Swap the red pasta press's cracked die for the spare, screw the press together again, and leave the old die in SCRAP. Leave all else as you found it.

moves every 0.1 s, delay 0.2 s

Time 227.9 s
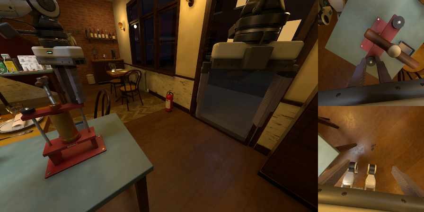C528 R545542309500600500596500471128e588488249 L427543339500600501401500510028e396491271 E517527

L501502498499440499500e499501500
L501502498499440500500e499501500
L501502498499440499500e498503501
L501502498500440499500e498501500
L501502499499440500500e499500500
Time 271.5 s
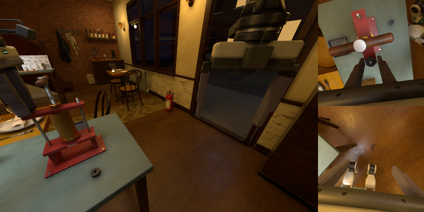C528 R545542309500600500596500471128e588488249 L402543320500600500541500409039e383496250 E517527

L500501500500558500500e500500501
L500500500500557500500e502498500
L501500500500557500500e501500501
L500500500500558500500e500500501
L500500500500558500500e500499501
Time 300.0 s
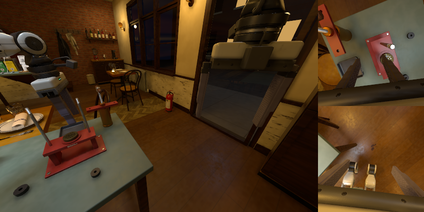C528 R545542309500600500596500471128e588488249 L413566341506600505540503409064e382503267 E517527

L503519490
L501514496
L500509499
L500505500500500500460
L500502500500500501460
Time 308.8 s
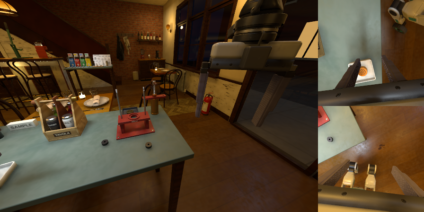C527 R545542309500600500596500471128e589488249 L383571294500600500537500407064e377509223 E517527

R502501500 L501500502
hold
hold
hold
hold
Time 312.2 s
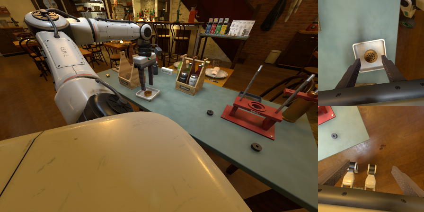C540 R593538242500600500534500406128e570484172 L484581388500600499448499415064e429511338 E570540

hold
hold
hold
L501500500
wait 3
L499511500
L498521500
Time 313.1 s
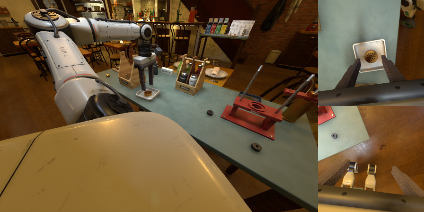C540 R593538242500600500534500406128e570484172 L484581388500600500448500415064e429511338 E570540

L498522500
L499518500
L500514500
L501509500
L500504500
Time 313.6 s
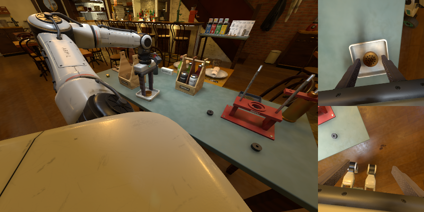C540 R593538242500600500534500406128e570484172 L484591388500600500448500415064e428512339 E570540

hold
L500500500
L500500500500500500460
L500500500500500500460
L500500500500500500460
hold
L500500500500500500460
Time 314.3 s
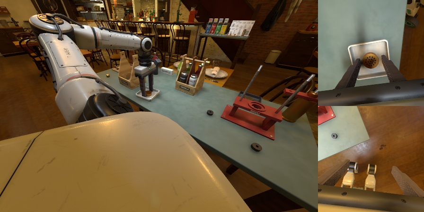C540 R593538242500600500534500406128e570484172 L484593388500600500448500415063e429513339 E570540

L500500500500500500490
L500500500500500500490
L500500500500500500490
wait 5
L500490500
L500479499
L500472491
L501471481
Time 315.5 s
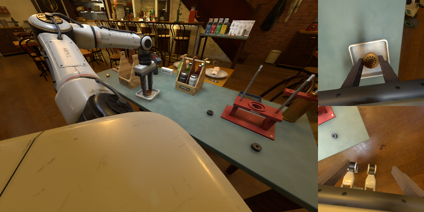C540 R593538242500600500534500406128e570484172 L484590388500600500448500415047e429512339 E570540

L501469471
L501468464
L500471462
L500475464
L500482472
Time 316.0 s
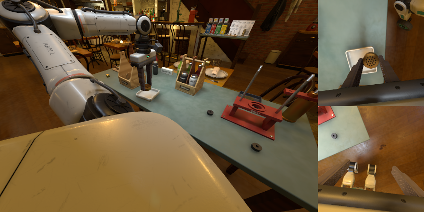C540 R593538242500600500534500406128e570484172 L484573374500600501448500415047e424507331 E570540

L499489482
L499495491
L500498497
hold
hold
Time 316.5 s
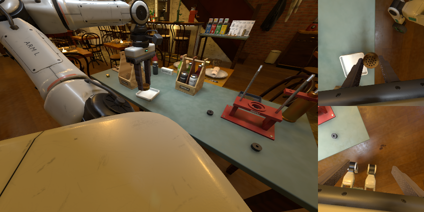C540 R593538242500600500534500406128e570484172 L484567363500600500448500415047e420504324 E570540

B502500496
B507500484
B514500469
R502501499 L502499500 B521499454
L502499500 B526498442
L502499500 B528498435
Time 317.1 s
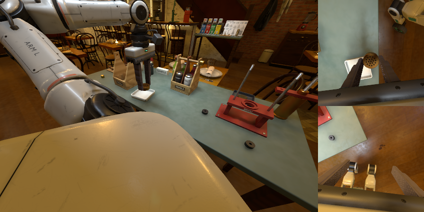C540 R593537242500600500534500406128e570484172 L484567363500600500448500415047e421504324 E570540

R500500499 B529498433
B528499436
B526499442
B521499452
B515499465
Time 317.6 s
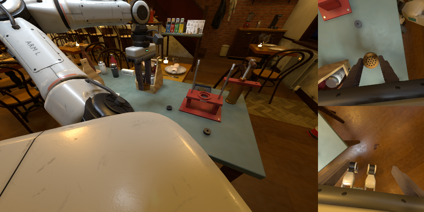C540 R593538242500600500534500406128e570484171 L484567363499600500448499415047e421503324 E570540

B507500482
R499499501 L498499500
L497500500
L499500499500500499500
hold
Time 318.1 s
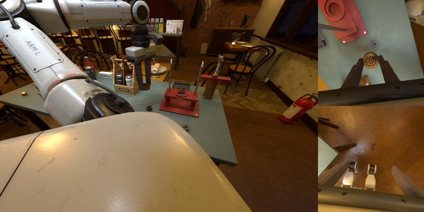C540 R593538242500600500534500406128e570484172 L484567363499600500448500415047e420503324 E570540

L500499500
hold
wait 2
L510496490
L521493480
L532490473
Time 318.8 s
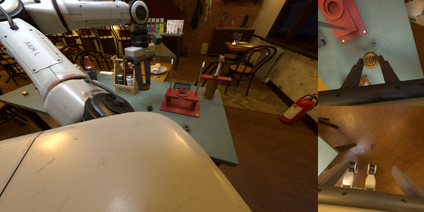C540 R593538242500600500534500406128e570484172 L484567363500600500448500415047e420504324 E570540

L540489470
L547490474
L551493482
L552498498
L550504514499499499500
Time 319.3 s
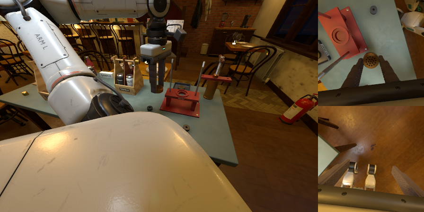C540 R593538242500600500534500406128e570484172 L502562350499600501448500415047e430498330 E570540

L544510526
L536515529
L522516522
L510514512
L503508505
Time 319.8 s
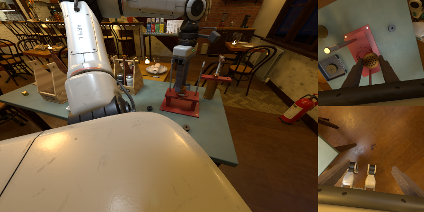C540 R593538242500600500534500406128e570484172 L527566357499600499449499414047e454495343 E570540

hold
hold
hold
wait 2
L501501500
L501503501
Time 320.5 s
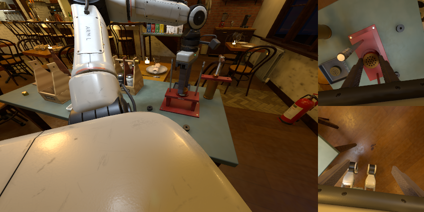C540 R593538242500600500534500406128e570484172 L530570360500600500449500414047e456496344 E570540

L500504501
L500504500
L500504500
L500503500
hold
